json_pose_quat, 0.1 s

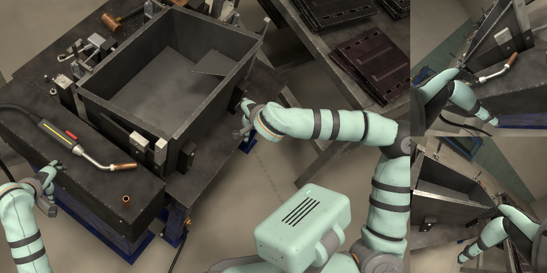R 518 23 1072, 0 0 -100, 100 0 0, 81, tips 13 -10 103, 18 89 104, 3 90 105. L 460 531 903, 6 -15 -99, -95 30 -10, 81, tips 13 10 103, 18 -89 104, 3 -90 105. Camera 36 332 1982, 44 -19 -88, -16 -98 14
{"right": {"position": [0.518, 0.023, 1.072], "rotation": [0.000, 0.707, 0.707, -0.001], "gripper": 0.081, "thumb": [0.013, -0.010, 0.103], "index": [0.018, 0.089, 0.104], "middle": [0.003, 0.090, 0.105]}, "left": {"position": [0.460, 0.531, 0.903], "rotation": [0.022, 0.587, -0.805, 0.079], "gripper": 0.081, "thumb": [0.013, 0.010, 0.103], "index": [0.018, -0.089, 0.104], "middle": [0.003, -0.090, 0.105]}}

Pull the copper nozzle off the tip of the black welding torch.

{"right": {"position": [0.518, 0.022, 1.073], "rotation": [0.000, 0.707, 0.707, -0.002]}, "left": {"position": [0.510, 0.512, 0.875], "rotation": [0.017, 0.522, -0.850, 0.062]}}
